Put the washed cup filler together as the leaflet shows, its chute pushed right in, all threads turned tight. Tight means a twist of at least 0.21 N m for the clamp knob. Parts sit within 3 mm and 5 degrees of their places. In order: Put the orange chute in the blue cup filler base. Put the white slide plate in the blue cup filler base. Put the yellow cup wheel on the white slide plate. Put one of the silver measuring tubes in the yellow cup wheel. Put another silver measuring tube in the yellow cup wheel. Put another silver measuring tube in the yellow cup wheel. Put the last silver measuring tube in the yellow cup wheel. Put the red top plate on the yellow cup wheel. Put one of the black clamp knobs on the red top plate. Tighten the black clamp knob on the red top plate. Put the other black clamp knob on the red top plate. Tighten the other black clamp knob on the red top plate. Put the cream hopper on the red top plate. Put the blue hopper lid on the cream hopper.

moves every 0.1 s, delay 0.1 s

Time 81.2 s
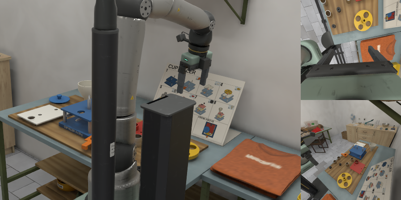C521 R543610576494599511572496570110e492533500

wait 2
R500501500e500496501
Re501491503
Re501487504
Re501485504
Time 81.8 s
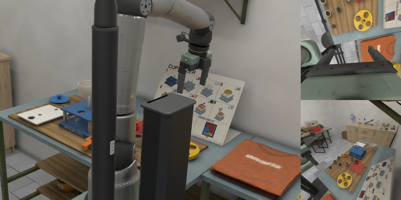C521 R543610576494599511572496570110e492531501

Re501483505
Re502482506
Re502483506
Re501485506
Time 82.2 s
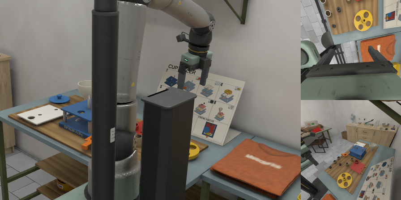C521 R543610576494599511572496570110e492524503

R500500500e501487505
R500499500e501489504
Re501493502
hold
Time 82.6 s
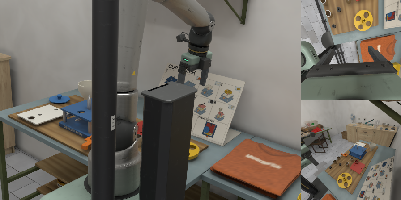C521 R544610576494599511572496570110e493518506

hold
hold
hold
R494503501501493501460
R487506502501484502460
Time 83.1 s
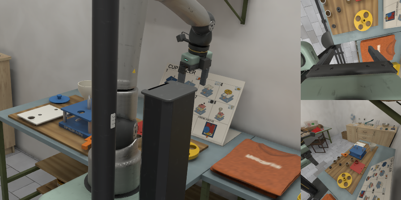C521 R544610576494599511572496570110e493518506

R481508503501477502460
R478510504502472503476
R476512504502470504500
R475513504501470504500
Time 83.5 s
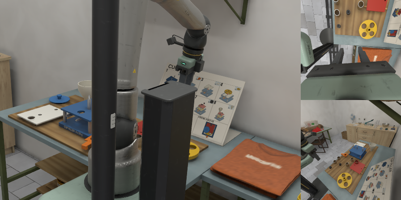C521 R536614577487599510545497589046e493518507

R475512504501469504500
R475511503500469505500
R476512502499469505500
R476512503499469504500
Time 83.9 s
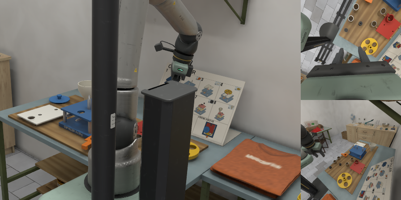C521 R525619579477597503499497600046e493519512

R476512502499470504500
R476512502499469504500
R477512502498469504500
R478512502497470503500
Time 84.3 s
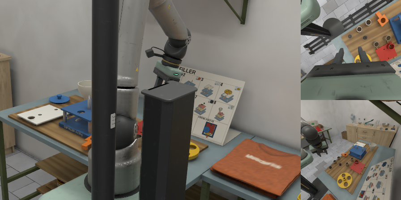C521 R514625580473596489453497588046e493521519

R478513502497469503500
R478513502497469503500
R480513502496470502500
R480513502496469501500
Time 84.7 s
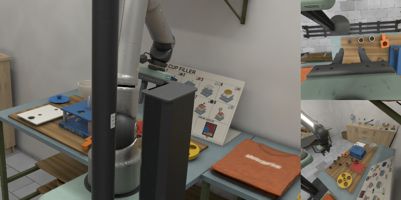C521 R504631580478594472417498556046e492524527

R480514503496469501500
R481514502496469501500
R481514503496470500500
R481514503496470500500e492508515
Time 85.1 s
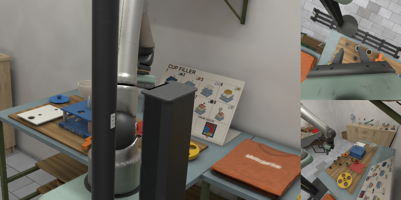C521 R495637581494591459401498512046e488527535

R481513504496469500500
R482513504497469499500
R482514505497469498500
R482514505497469498500
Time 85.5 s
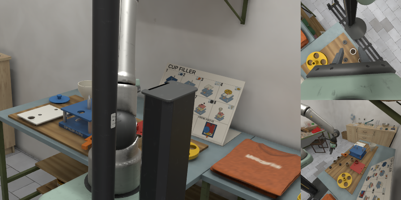C521 R487643583515589456407498465046e483531541

R482514506497470497500
R482514506497470497500
R482515507497469497500
R482515507498469496500
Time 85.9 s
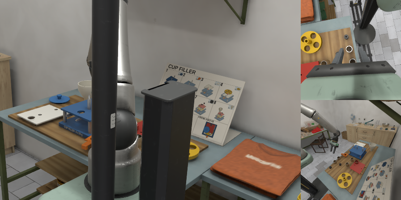C521 R479649585538585464433499425046e475535545

R481515507499469496500
R481515508499469496500
R482515509500469496500
R480515509500469496500
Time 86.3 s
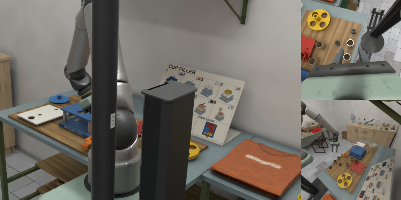C521 R470656589556582485476499403046e465538547

R480515508500469496500e483506500
R479515509501469496500
R479515510502469497500
R478516509502469497500
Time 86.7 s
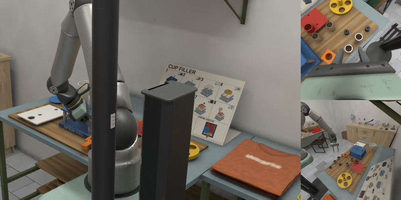C521 R461663593561578514524499403046e457541547

R478515509502469497500
R477515509503469497500
R477514508503471497500
R478513507503473498500e487508501
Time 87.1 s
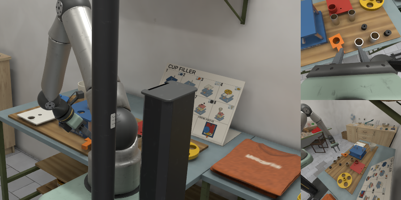C521 R451670597551574544566500425046e448544545

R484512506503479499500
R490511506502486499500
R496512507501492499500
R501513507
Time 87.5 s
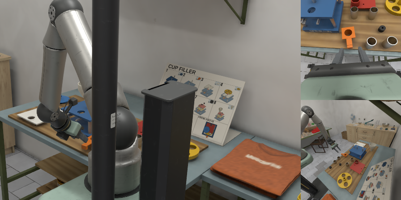C521 R444675599536571561587500450046e443547546

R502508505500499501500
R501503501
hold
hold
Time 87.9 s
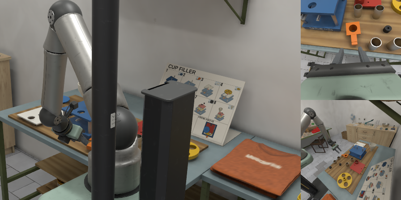C521 R444679601533571562588500453046e442550549

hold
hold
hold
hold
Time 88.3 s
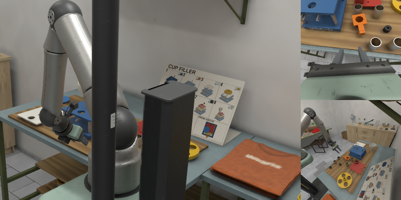C521 R444679601533571562588500453046e442550549

R510496503499499501500
R522492507497498502500
R532491510495497502500
R535492510494496503500
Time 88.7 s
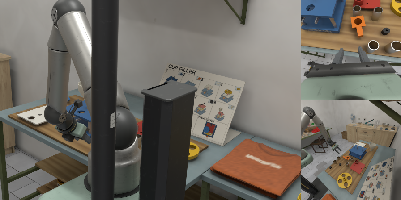C521 R449677603531573561589500454046e446547549

R530496509495496503500
R522501508496497502500
R512507508
R507511507
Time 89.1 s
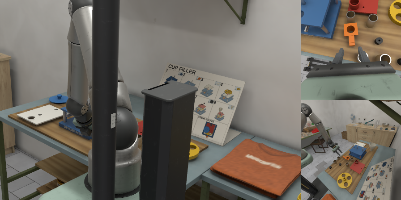C521 R462676607525578557591500459046e457543550

R503508504
hold
R500500500500500500500
hold
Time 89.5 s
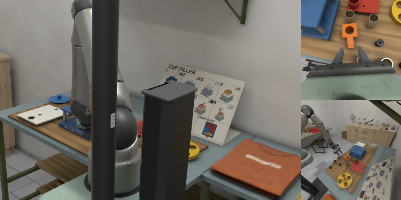C521 R464679609525579557591500459046e458546553

R500501500
R501508503
R503516508
R504519509
R504517507
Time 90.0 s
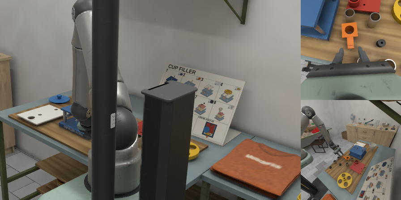C521 R464683611525579556591500459046e458549556

R502514506
R502511505
R501505503
hold
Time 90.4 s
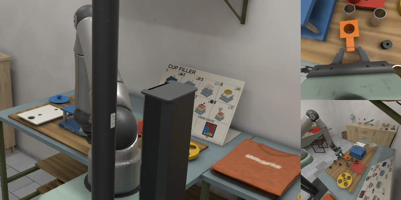C521 R465689614525579556591500459046e458555562

R500500500
hold
R500500500500500500460
R500500500500500500460
R500500500500500500460
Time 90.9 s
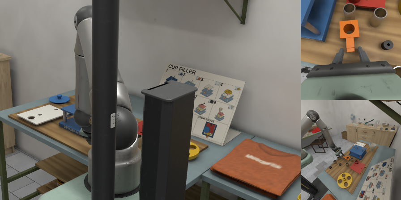C521 R466689614525579556591500459041e459555562

hold
R500498500
R500488500
R498478499
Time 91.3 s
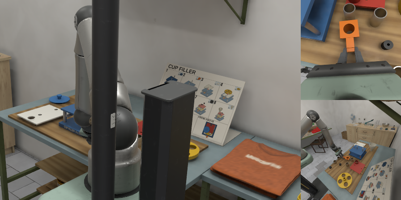C521 R466689614525579556591500459023e459555562

R490475497500501500500
R482476496500502500500
R471476493500504500500
R462474491500505499500
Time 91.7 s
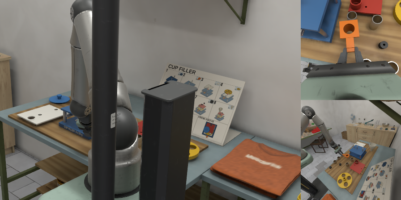C521 R461679613526579556591500458023e456547554

R456475490500505499500
R456478489500505500500e489491482
R458485490500505500500e491497490
R460492492500505500500
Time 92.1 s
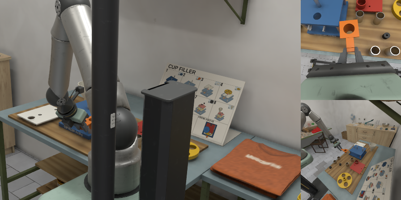C521 R443668608530579554587500451023e448541543

R463501501500504500500
R466506512500504500500
R469511525500505500500
R470514535500505500500
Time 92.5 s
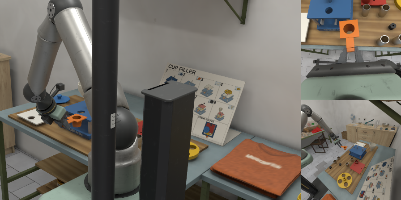C521 R426667608534579551583500445023e442546544

R475516539500505500500
R480514538501505501500
R487510530501503501500
R492507521501502500500
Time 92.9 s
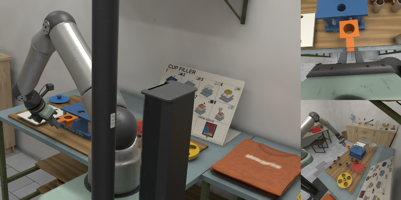C521 R415674624538579548578499438023e436561554

R496504511
hold
hold
hold
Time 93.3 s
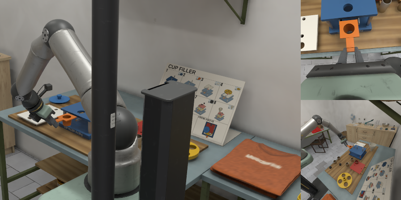C521 R413676630539579548577500436023e435566557

hold
R501501501
R502503501
R503504502
R503504502
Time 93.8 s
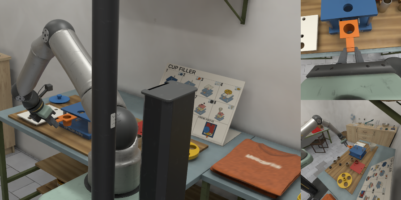C521 R413677630539579548577500437023e435566557

R503503503500501500500
R503502504
R504501504
R504500504
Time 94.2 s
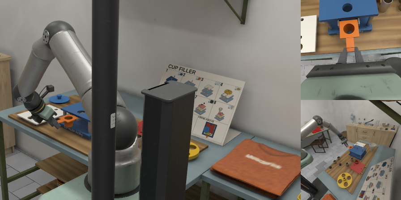C521 R414678631540579547577500436023e435567558

R504500504
R504500504
R503500504
R503500505
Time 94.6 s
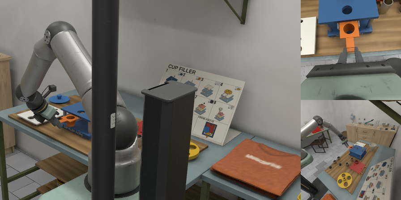C521 R416678633540579547577500436023e436568559

R503500505
R503500504
R503500504
R503499504
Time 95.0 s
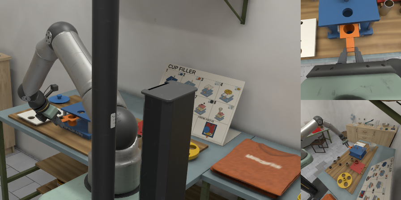C521 R417678635540579547577500436023e437568560

R504499504
R504500504
R504500504
R503500504
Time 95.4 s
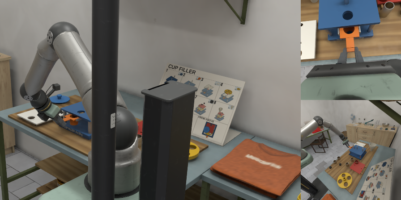C521 R419678637540579547577500436023e438568561

R503500504
R504500504
R504500504
R503500504
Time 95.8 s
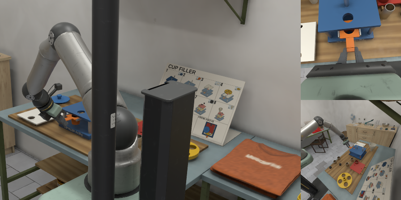C521 R421678639540579547577500436023e439569561

R503500504
R504500504e506502505
R504500504e506502505
R504500505e503502503
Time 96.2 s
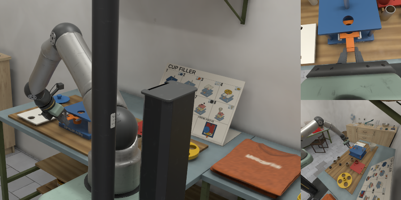C521 R422678641540579547577500436023e441569563

R502500504e501501501
R503500504
R504499504
R504499504
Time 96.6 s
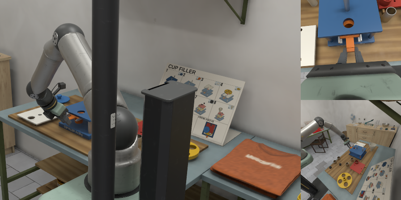C521 R423678643540579547577500436023e442570564

R504500505
R504500505
R503500504
R503499503
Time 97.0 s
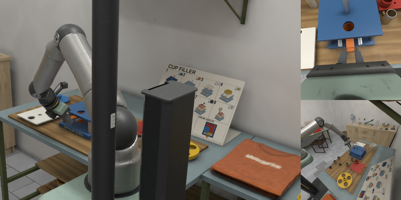C521 R425678645540579547577500436023e443571565

R502500502
hold
hold
R500500500
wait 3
R500500500500500500512
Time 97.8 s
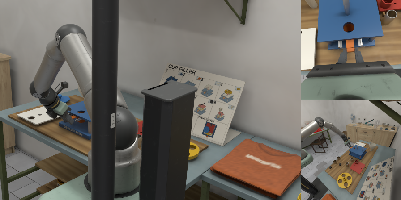C521 R425678645540579547577500436023e443571565

hold
hold
R500500500
R499497498
R495490493
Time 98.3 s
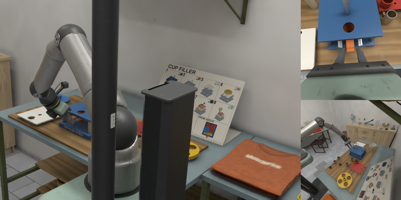C521 R426678645540579547577500436035e443571565

R492485488499501500500
R495485485499503500500
R503489483498506501500
R514493479497510503500
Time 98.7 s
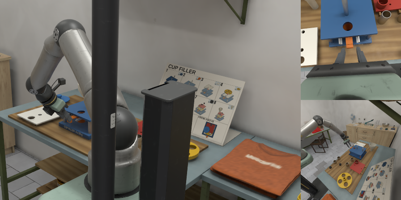C521 R423673641540579546576500435035e443566562

R525496475496514505494
R532497470495519506500
R536497465494522507500
R538497463494522508500
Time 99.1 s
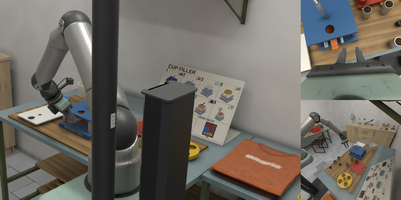C521 R433670630543584533560500420029e448558560

R538497463495522509500
R536498464496523509500
R536499464497523509500
R536500464498523510500e532480490
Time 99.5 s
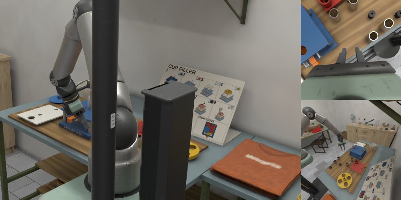C521 R450669613539591512530500405029e460548556

R536501464498522510500e533482489
R536502465499522509500e531483488
R535503466500523509500e529484486
R535503466501523510500e528485485
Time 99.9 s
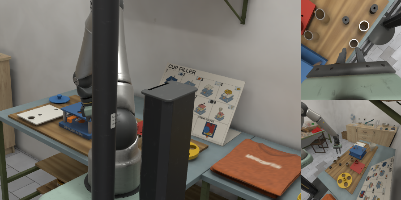C521 R466670598527596499496500400029e474539551

R535504466502522509500e528486485
R536505467503522509500e528488485
R535506468503521509500e528491485
R532505471504520507500e528493486
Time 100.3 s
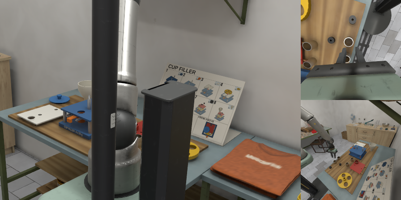C521 R482671583511599496462500408029e486533544

R527504475504517506500e525494488
R520504482502513505500e519497491
R513503489501508503500e512499495
R505501495501503501500e505499497
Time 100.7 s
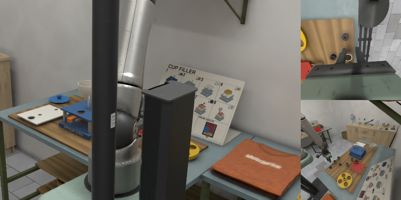C521 R494673572501600499439500421029e497531539

Re501499499
hold
hold
B501500500
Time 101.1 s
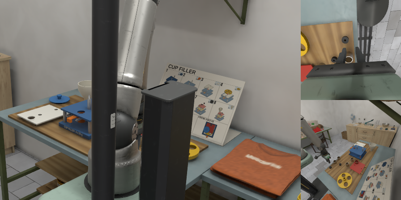C521 R496674571500600500437500423029e498530539

B505500500
B512500500
B519500500
B525500500
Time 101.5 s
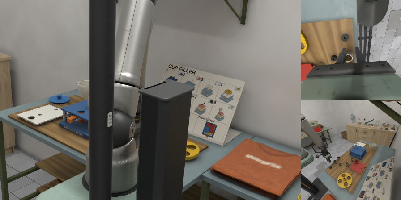C521 R493674573500600500437500423029e496531540

B532500500
B538501500
B544501500
B549500500
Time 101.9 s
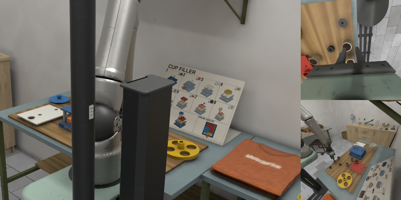C521 R481674582500600500437500423029e486531549

B553500500
B557500500
B561501500
B565501499
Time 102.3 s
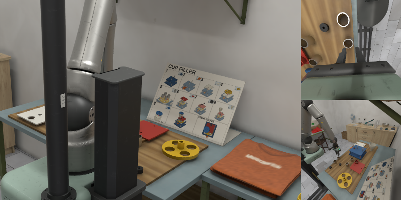C521 R462674598500600500437500423029e468531564

B567500499
B568500500
B569501500
B571501500
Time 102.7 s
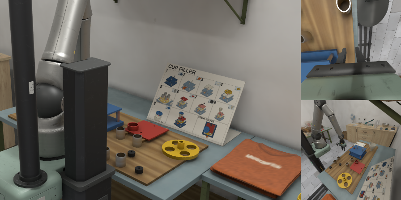C521 R439674617500600500437500423029e445531583

B571500500
B569501500
B568501500
B566500500
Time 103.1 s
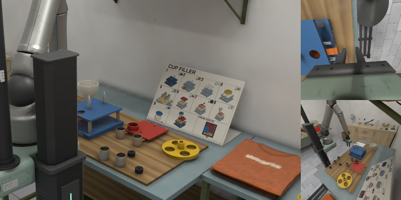C521 R415674637500600500437500423029e420531602

B563500500
B559501499
B556501499
B551500500
